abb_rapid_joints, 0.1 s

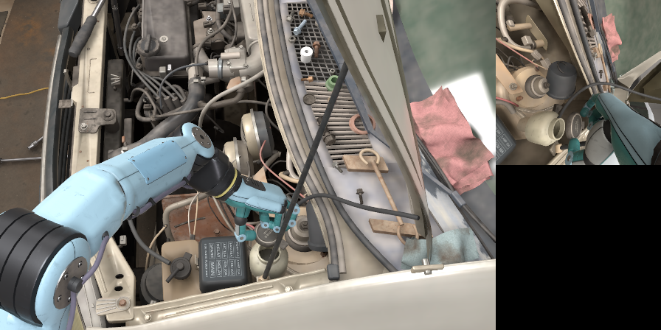R joints -64 34 -3 99 123 -59 -106, 638 374 933, 11 -53 -84, 98 21 0, 27, tips 16 18 107, 16 76 108, 6 45 63, -10 43 56, -22 42 51. Torso joints 550. Camera 578 -93 2007, 3 50 -87, 100 -7 -1
MoveAbsJ [-64.0,33.8,-2.7,98.6,123.0,-59.4,-105.8], vmax, fine, tool0;
g_MoveTo 27.2;
Set_thumb [16.5,18.4,107.3];
Set_index [16.0,76.5,108.1];
Set_middle [6.2,44.7,63.0];
Set_ring [-10.1,42.6,55.8];
Set_little [-21.9,41.5,50.9];
Set_torso [549.7];

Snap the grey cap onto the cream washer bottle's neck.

MoveAbsJ [-63.8,33.8,-3.1,100.4,122.0,-58.0,-104.3], vmax, fine, tool0;
g_MoveTo 12.1;
Set_thumb [17.1,30.7,103.3];
Set_index [18.1,63.0,103.6];
Set_middle [6.2,44.8,63.0];
Set_ring [-10.2,42.8,55.5];
Set_little [-21.3,40.8,51.6];
